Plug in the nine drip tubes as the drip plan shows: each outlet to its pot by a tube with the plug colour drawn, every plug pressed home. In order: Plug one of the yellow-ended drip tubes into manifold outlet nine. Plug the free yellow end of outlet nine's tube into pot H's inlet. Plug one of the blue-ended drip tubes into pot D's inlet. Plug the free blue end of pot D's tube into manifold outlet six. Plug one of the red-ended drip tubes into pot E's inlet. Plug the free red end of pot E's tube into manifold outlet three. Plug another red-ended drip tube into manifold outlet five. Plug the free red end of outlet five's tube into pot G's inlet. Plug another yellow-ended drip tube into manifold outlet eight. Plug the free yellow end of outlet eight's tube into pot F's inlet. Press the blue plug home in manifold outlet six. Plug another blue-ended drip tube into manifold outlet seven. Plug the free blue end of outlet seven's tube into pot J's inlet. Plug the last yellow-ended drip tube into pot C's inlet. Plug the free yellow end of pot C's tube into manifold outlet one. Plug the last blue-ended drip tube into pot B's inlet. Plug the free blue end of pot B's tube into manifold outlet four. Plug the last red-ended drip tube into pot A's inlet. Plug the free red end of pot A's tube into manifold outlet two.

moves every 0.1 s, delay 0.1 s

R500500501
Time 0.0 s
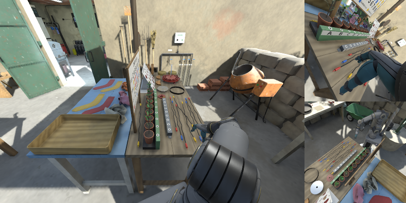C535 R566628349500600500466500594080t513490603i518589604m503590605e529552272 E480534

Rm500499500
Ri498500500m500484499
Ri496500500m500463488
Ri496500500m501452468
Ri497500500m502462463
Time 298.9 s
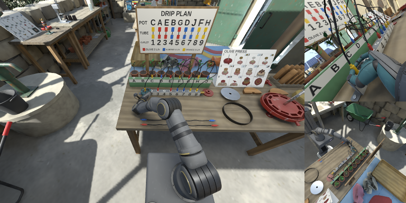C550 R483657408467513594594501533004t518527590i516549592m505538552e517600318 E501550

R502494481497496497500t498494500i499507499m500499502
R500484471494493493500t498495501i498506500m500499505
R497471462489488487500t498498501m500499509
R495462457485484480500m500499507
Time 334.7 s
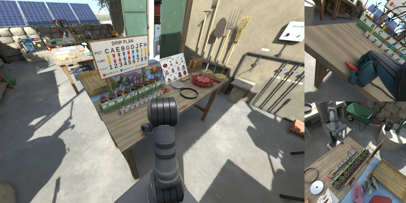C540 R486664362484598487436500577004t514527590i515551592m505536562e508555306 E461539

Rt500500499i500498499
Rt501506497i502493496m500500498
Rt502513493i503488492m500500497
Rt502514493i503487492
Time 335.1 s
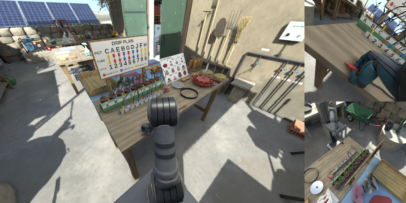C540 R486664362484598487436500577002t514527589i516548591m505536561e508555306 E461539

R500499501t502512495i502489495m500500497
R500494501501499499500t501506498i501494498m500500497
R499487501503498497500
R497476501507495494500m500500497
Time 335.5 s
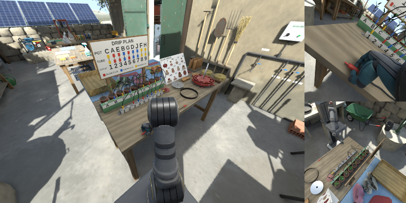C540 R486664362484598487436500577002t515528589i515548591m505537557e508555306 E461539

R494467501510493491500
R486462505514488487500
R477461509516485484500m500500498
R468463514518481481500
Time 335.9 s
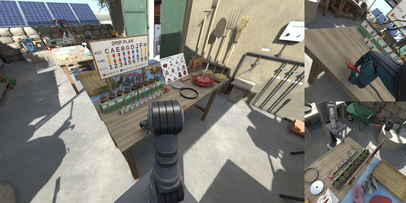C540 R484654363495600497429498571002t515528590i515548591m505537555e508551297 E461539

R461465518520480480500m500501498
R456465521523479480500
R453465522526479481500
R451464523528480483500t501507497i502493496
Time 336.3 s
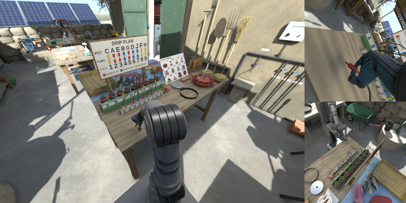C540 R474643369515597519416502554002t515528590i515548591m505537553e507548290 E461539

R450465523530481485500t501509496i502491495
R447468525531482487500t501511495i502490494
R444473527531481488500t501512494i501488493
R440480530531481489500t502514493i502487492
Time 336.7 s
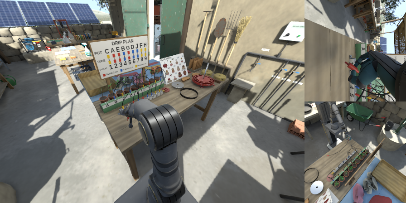C539 R458640379522582552407503536002t515528589i517548591m505538553e505556290 E461539

R437485532531480492500t502515492i501486490
R434490533531479494500i502486491
R434493535530478497500t503515492
R438496536528479499500e489529552
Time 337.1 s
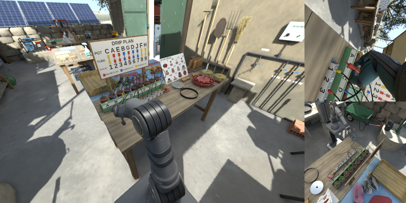C539 R439635390515558580401504516001t514528589i516547591m505538553e500559298 E461539

R444499538525481501500
R453502541521485502500
R460505543518488502500
R464507544516491502500
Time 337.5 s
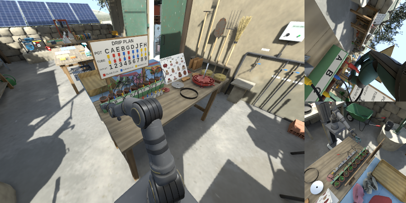C539 R420634402498536593400502497001t515528589i515547591m505538553e495568313 E461539

R467508544514492503500
R469509543513493503500
R471509541512494503500
R477508534510495502500
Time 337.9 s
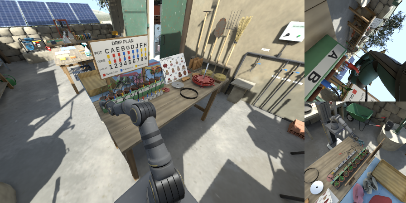C540 R406631415490521597401500489001t515528589i515547591m505538553e488578325 E461539

R484506525508496501500
R492504516
hold
Rt501511495i502490494
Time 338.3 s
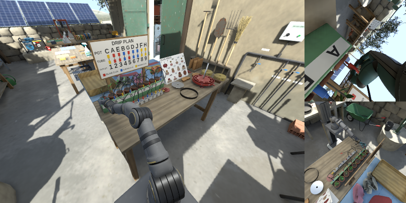C540 R401632423485512598401500485001t515528589i515547591m505538553e484590331 E461539

Rt500506498i501494497m500501499
hold
hold
hold
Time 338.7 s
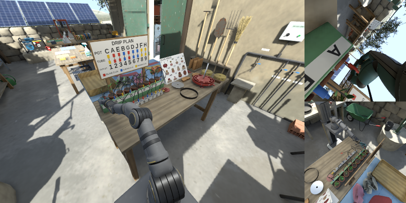C540 R401633423485512598401500485003t515528590i515548591m505538552e484591331 E461539

hold
hold
hold
hold
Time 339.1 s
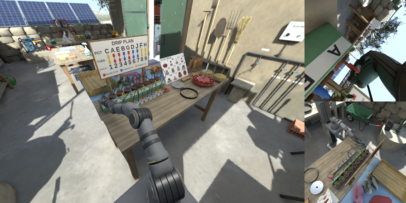C540 R401633423485512598401500485003t515528590i515548591m505538552e484591331 E461539

hold
hold
R500500500
R500501499497500499500
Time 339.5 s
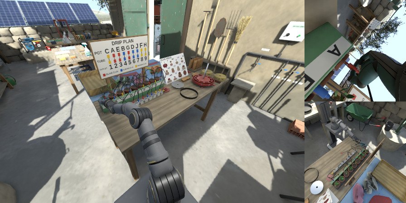C540 R401633423485512598401500485003t515528590i515548591m505538552e484591331 E461539

R500502499494500498500
R501503499494500498500
R501505499
R501506499
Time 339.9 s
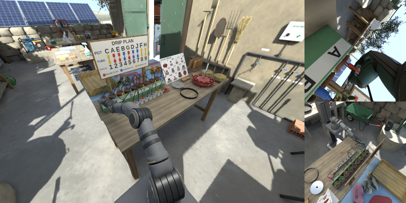C540 R401634423485517597401501485003t515528590i515548591m505538552e484591331 E461539

R500506500499500500500
R500506500499500500500
R500506500
R501506500
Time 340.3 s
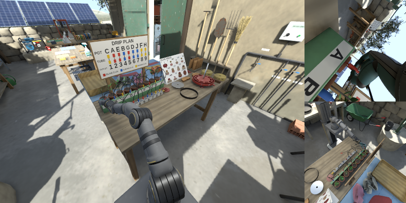C540 R401636423486518597401501485003t515528590i515548591m505538552e484591331 E461539

R501506500
R501505500
Rt501507497i501493496m500499501
Rt502509496i502491495
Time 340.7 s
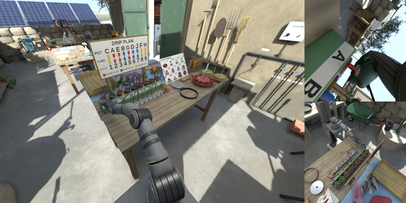C539 R403641423485518597401501485003t514528590i515548591m505538552e487596332 E461539

Rt502511495i502490494
Rt502512494i503488493
Rt502513493i503487491
Rt502515492i503485490
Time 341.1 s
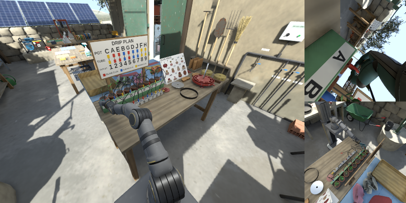C539 R403641423485519597401501485002t515528590i515548591m505538553e487596332 E461539

hold
R500502501i503486491
hold
R500503501
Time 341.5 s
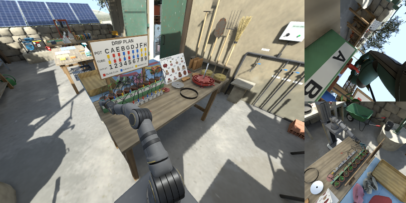C539 R403641423485518597401501485001t515529589i516548591m505538553e487596332 E461539

R501504500
R501505500
R501507500
R501508501
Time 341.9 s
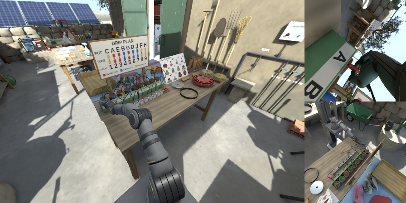C539 R403642423485518597401501485001t514529589i516548591m505538553e487597332 E461539

R500509501
R500510500
R501510500
R501511500
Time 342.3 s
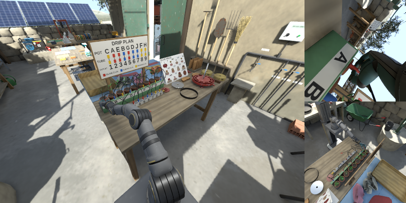C539 R403643423485518597401501485001t514529589i515548591m505538553e486598332 E461539

hold
R501509500
hold
hold
R500507501t504511495i503488493
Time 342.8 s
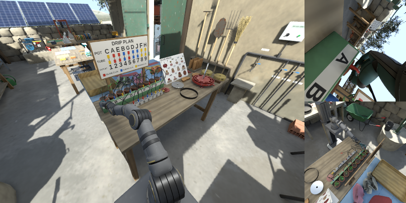C539 R403644423485518597401501485001t513529589i515548591m505538553e486598333 E461539

R500506501t502504498i501495498
R500504501t500499500i500501500
R501503500t500499500
R501501497t500499500i500502500
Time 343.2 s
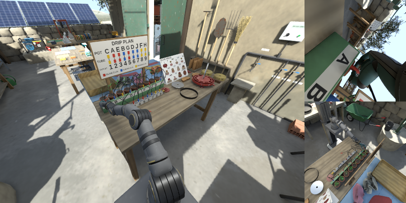C539 R403644423485519597401501485003t513527590i515549592m505538553e486598333 E461539

R503498491t500498500i500502500e505490498
R509496481499500499500t500495501i499506499m500500501e510478495
R518492470497499497500t501494501m500499505
R530489459494499494500t501497501i499505500m500498506
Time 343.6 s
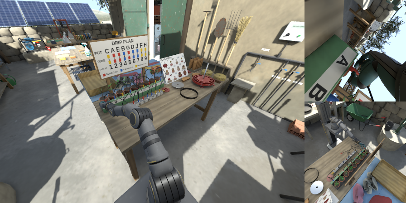C540 R402640420486519597401502485009t513524590i515553591m505537553e484592332 E461539

R541488451492499491500m500499506
R549488445490499489500t501501500m500500505
R554488444488500489500
R556489450486502490500
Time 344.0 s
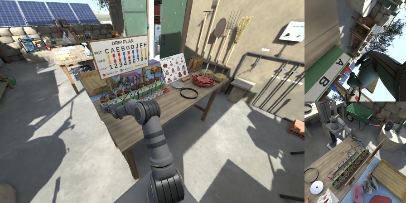C540 R414637405486528595402509483012t514522591i514557592m505536561e492575324 E461539

R557491460484506493500m500500501
R557495478480513498500
R558499496477520504500
R557501512475526509500
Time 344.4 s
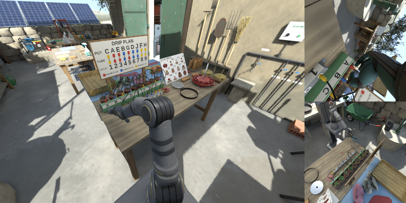C539 R434639393494545589401512488011t514522591i514557592m505536562e504565312 E461539

R557502520475529512500
R555503524476531514500
R553503525478531515500
R550505524479531516500
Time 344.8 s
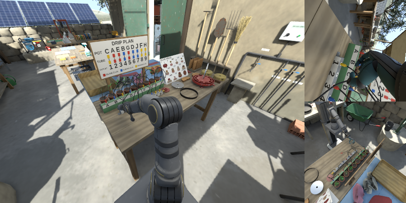C540 R452633397513567573402500517011t514522591i514557592m505536562e509555307 E461539

R548506523479531517500
R546509522480531517500
R544511521480530518500
R542513520481530518500
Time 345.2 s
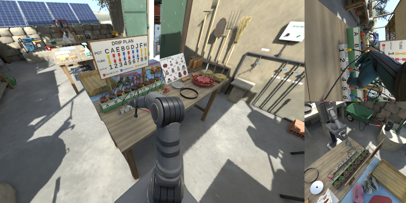C540 R468635403520584550414490550011t514522591i514557592m505536562e511556308 E461539

R542515520482530518500
R541515520482530518500
R541516519483530518500
R541517519483530518500e499513517
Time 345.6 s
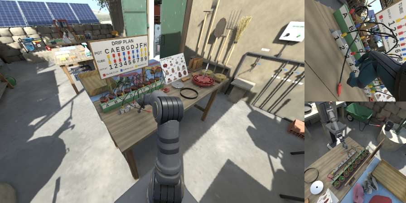C540 R480640408514596526437488576011t514522591i514557592m505536562e512558312 E461539

R540520518484530518500e499515518
R538524517485529518500
R535527516486527517500
R528525513489522514500
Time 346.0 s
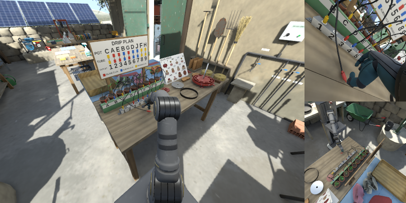C540 R492647413500600507466494594011t514522591i514557592m505536562e513563318 E461539

R521520509491516510500
R512512505495510506500
R506506502
hold
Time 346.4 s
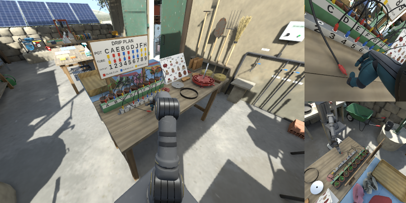C540 R498653416489599498483500599011t514522591i514557592m505536562e514568323 E461539

hold
hold
R494504499500501499500
R489507499500502498500
R483512498500503498500
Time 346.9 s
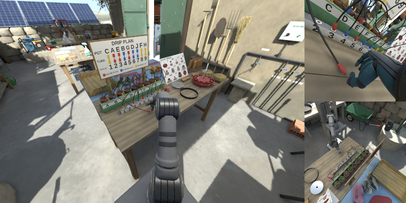C540 R498653416488599498485500599011t514522591i514557592m505536562e514568323 E461539

R481515498500503498500
R485517498
R490518498
R495516499
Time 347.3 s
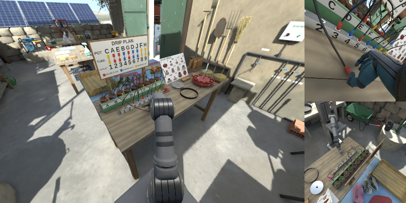C540 R493658415490600498488500599011t514522591i514557592m505536562e509569324 E461539

R497514499
R498509500
hold
hold
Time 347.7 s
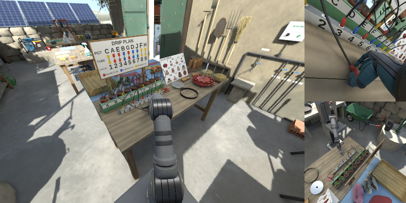C540 R492662415491600498488501599011t514522591i514557592m505536562e508571326 E461539

hold
hold
Rt501505500i501495500
R500500500
hold
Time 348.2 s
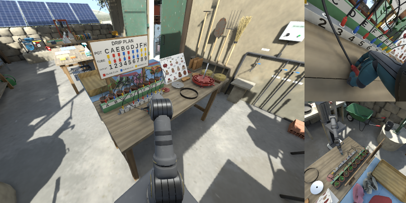C540 R492663415491600498488500599008t514524591i515555592m505536562e508572326 E461539

Rt500502500i500495500
Ri500495500
Rt500501500
Rt500501498i501498498
